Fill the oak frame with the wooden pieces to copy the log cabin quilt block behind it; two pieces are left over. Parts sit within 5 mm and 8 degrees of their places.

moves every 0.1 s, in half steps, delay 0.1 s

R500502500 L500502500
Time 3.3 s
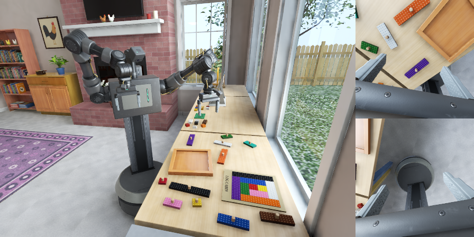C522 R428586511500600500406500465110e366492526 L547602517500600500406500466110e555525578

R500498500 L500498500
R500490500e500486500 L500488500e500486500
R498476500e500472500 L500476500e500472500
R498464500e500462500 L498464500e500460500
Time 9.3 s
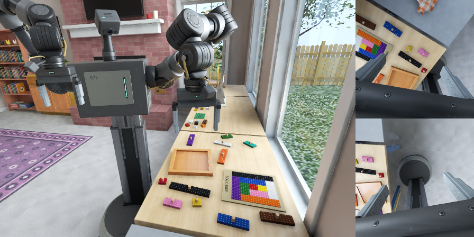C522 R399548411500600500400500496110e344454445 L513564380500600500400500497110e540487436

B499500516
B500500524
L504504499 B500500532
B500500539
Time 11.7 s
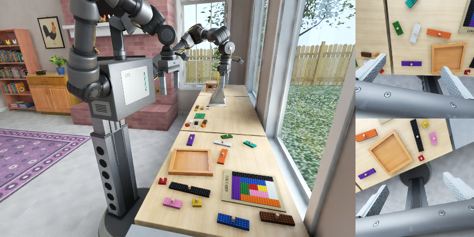C522 R495547449500600500461500408110e442454414 L572564540500600500460500408110e534487588

L499502496 B500500545
B500500538
R500502498 B500500530
B500500522
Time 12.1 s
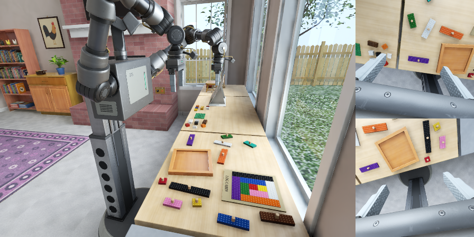C522 R502547459500600500472500404110e453454418 L567564558500600500472500404110e523487601

R499502496 B500500514
L501502496 B500500507
hold
hold
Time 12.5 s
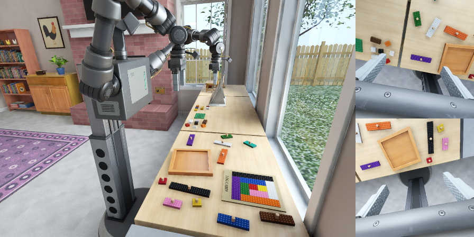C522 R503547461500600500475500403110e455454418 L566564562500600500474500403110e521487603

hold
L498502500
hold
hold
hold
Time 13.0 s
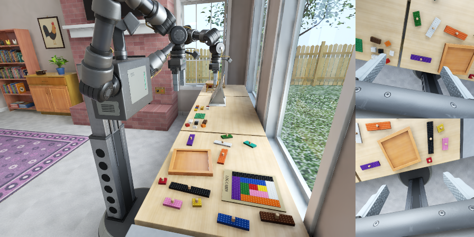C522 R503547461500600500475500403110e455454418 L566564562500600500474500403110e521487603

L500502502
L500500508
L498500517498498499500
L497498528498496499500
L495498538498494499500e479496530
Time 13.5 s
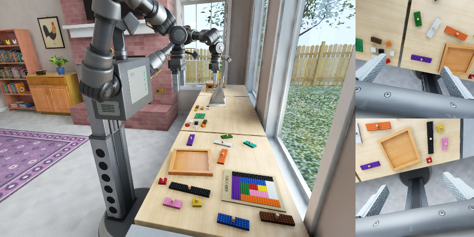C522 R503547461500600500475500403110e455454418 L566563565501600499476499403110e519487607

L493498547495494497500e470496538
L491500554493494498500e465502548
L488504561491494498500e462508555
L484508566489492499500e455512561
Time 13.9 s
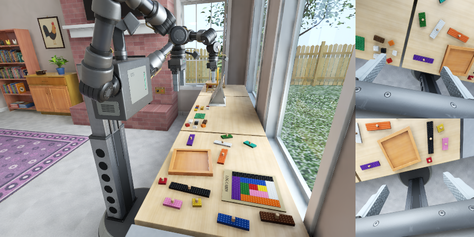C522 R503547461500600500475500403110e455454418 L564563577502600494480494402110e512488617

L478512567487492499500e451518566
L471520565485492500500e447526569
L468528560483494498500e445536569
L464536552479496499500e443548570
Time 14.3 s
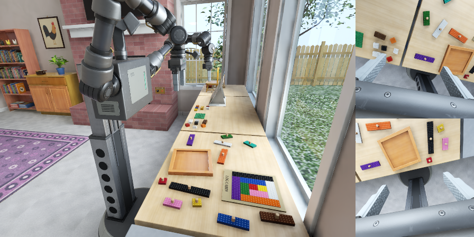C522 R503547461500600500475500403110e455454418 L558567591504598483486483402110e500494632

L459546543477496500500e443560570
L457556527473498500500e446572565
L457564511471502501500e451582558
L458574504475506500500e457588550
